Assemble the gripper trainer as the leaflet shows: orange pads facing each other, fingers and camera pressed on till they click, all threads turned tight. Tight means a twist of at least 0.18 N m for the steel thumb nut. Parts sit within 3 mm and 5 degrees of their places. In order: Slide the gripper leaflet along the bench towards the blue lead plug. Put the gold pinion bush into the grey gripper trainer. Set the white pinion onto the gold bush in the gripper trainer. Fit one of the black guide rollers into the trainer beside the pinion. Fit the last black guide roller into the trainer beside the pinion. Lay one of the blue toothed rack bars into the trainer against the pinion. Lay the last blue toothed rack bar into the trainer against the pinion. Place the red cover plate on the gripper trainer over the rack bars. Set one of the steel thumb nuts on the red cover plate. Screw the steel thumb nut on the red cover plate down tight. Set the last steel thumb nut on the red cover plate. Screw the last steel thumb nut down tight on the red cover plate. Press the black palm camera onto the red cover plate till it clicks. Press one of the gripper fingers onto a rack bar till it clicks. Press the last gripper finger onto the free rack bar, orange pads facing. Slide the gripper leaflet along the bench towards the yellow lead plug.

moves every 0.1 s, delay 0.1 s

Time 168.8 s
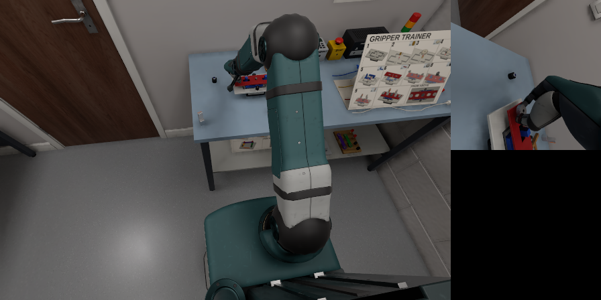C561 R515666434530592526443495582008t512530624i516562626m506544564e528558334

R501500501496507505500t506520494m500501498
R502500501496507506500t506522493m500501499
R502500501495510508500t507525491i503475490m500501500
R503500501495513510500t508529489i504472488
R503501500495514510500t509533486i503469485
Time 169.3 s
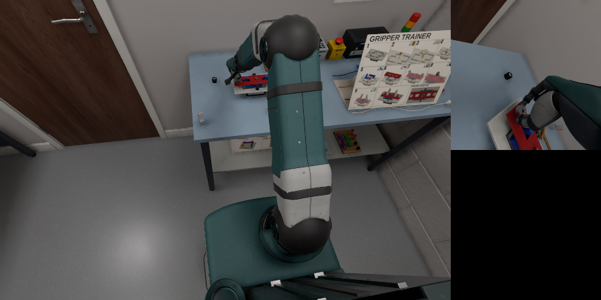C561 R515666434520597514458496591008t512530624i523560626m506545562e529559335

R502501500496513510500t509535484i498467482
R503501500497511508500t513537483i503465481
R504500501498509507500i505466482
R504500501498507505500t517536483
R504500500499506504500
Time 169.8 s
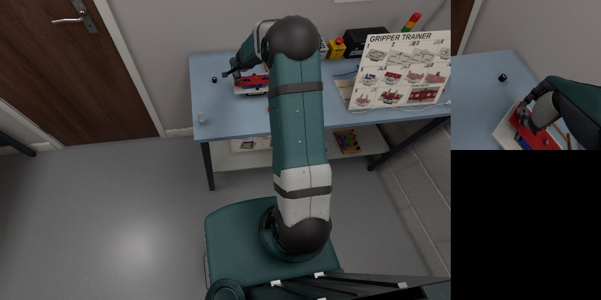C561 R515666434506600506478496598007t506531623i517560625m506545562e530560336

R504500500499504503500t519537483
R504500500499503502500
Rt520536483
R504500500500502501500
hold
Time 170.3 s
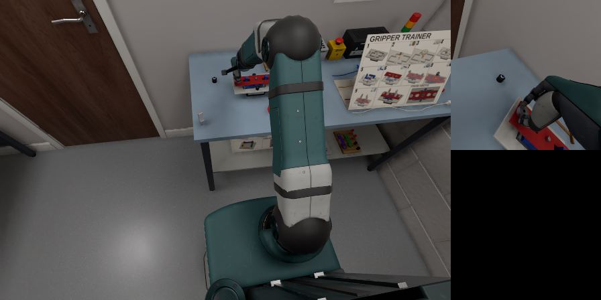C561 R515666434503600504484496599007t507531623i517560626m506545562e530560336

hold
Rt519537482i506466482
hold
Rt514529489i503473488
R503500500500499499500t505510498i502490497
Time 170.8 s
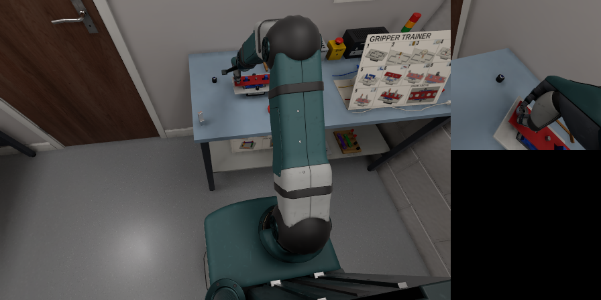C561 R515666434502600504485496599008t510530624i516561626m506545562e530560336

Rt499499500i501501500
R502500500501498498500t498497500i499503500
R502499500501498498500t499495500i499504500
Rt503491500i499509499m500499505
Rt505493500i498509499m500498507
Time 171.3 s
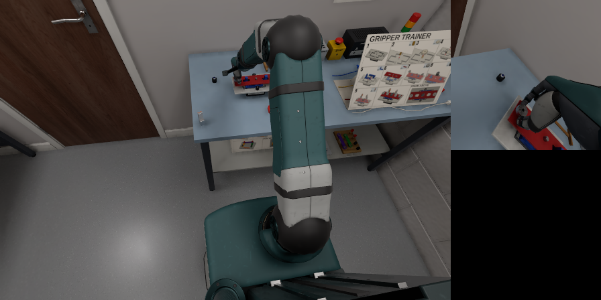C561 R515666434504600505482496598014t509527624i517566626m506545562e530559335

R500499500t505497500i498505499m500499508
Rm500499507
Rt502501500i500498500m500500505
Rm500500502
R500500500500498498500m500500501
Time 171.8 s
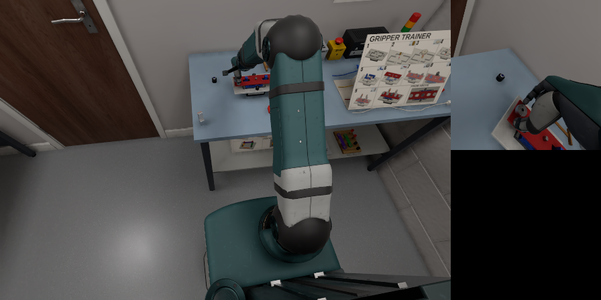C561 R515666434504600505482496598020t514522624i515572625m506543573e530559335

R498500499502490492500m500500501
R497500499505481486500
R497500498507478483500
R497501497509478482500
R497502497511478482500
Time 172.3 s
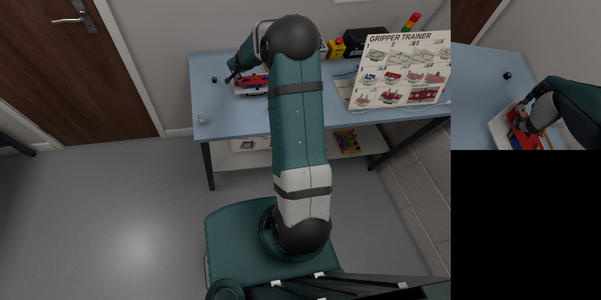C561 R515666434523596517454495589020t515522624i516571625m506543574e529559335

R498502497511481484500
R499501498507489490500
hold
hold
R500501500500500500500t500504500i499496500
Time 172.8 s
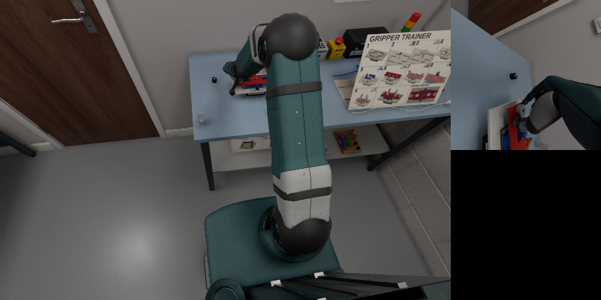C561 R515666434535587535435496576020t515522624i516571625m506543574e528558334

hold
Ri500496500
Rt500504500i500495500
Ri500495500
Rt500503500i500495500
Rt501504500i501500500
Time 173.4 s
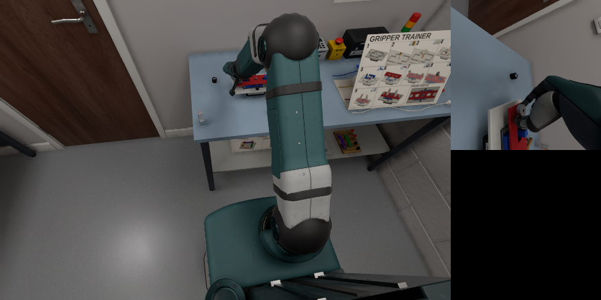C561 R515666434535587535434496575012t514527624i515565626m506543574e528558334

Rt502512497i502487496m500500499
Rt503525491i504474489m500500497
Rt504534485i506465483
Rt503527489i505472487m500500497
Rt502519494i504479492m500500497
Rt501518494m500500497
R499501500498502502500t501522492i503475490m500500497
R499500501496505505500t502526490i504472488m500500497
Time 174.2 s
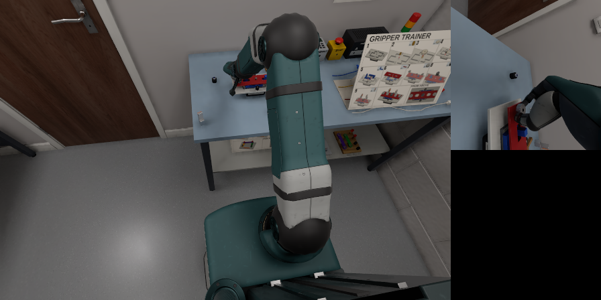C561 R515666434535587535435496576008t516530624i516563625m507543569e528558334

R500500501495506506500t503529488i503469485m500500497
R499502500495506505500t502533485i500466482m500500497
R500500501496507506500m500500497
R501500501496507506500t505530487i505470485m500501498
R500500501496507506500t505523491i504476490m500501498
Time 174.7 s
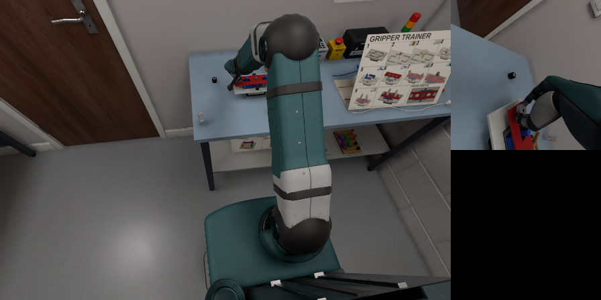C561 R515666434529593524444496583007t514530624i516562625m507543565e529558334

R501500501496507506500t505521493i504478492
R501499501496510508500t505515496i501485495m500501498
R500500501495513510500t504518494i498482493m500501499
R501500501495513510500t505522492i499478491
R502500501496513510500t507519494i501482494
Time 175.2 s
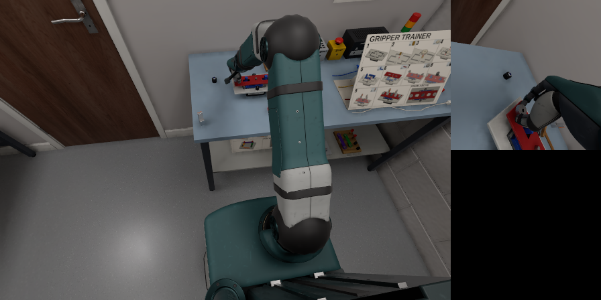C561 R515666434518598512461496592009t513530624i517562625m507545562e529559335

R502500501497511508500t508522492i503479492
R502500500498509507500t509526490i504476490m500500501
R503500500499507505500t510529488i505473488
R502500500499505504500t511532486i504470485
R500500500499504503500t510533485i500468482
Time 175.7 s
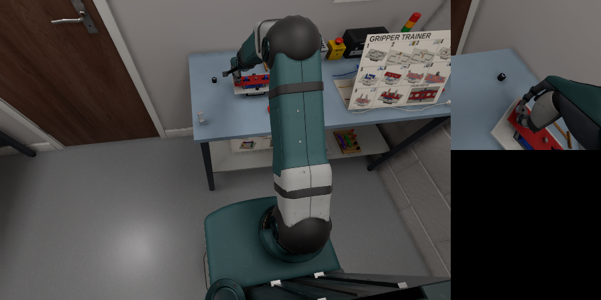C561 R515666434506600505480496598008t512531623i522561625m507545562e530560336

R501500500500503502500t511530488i503471486
R502500500500502502500t513533485i505469484
Rt514534485
R503500500t515534484i506470485
R503500500500501500500
